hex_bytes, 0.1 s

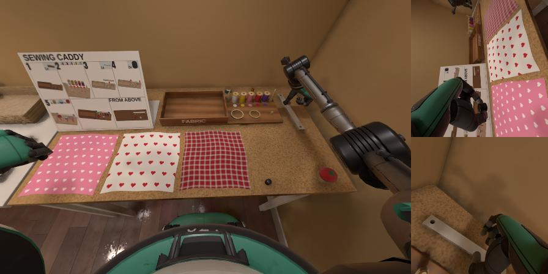R 424 453 503, 0 100 0, 99 0 10, 22, tips 17 21 107, 17 72 107, 6 44 74, -10 40 66, -21 39 59. L -442 331 166, -35 82 45, -79 0 -61, 6, tips 15 -32 124, 15 -62 125, 7 -45 65, -10 -42 58, -22 -41 53. Base. Camera 1295, 0 82 57, 100 0 0

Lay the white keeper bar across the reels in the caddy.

8027FF82F800800800C33800800800800800800800800800800800800800800800800800800800800800FFF800800800800800800800800800800800800800800800800800800
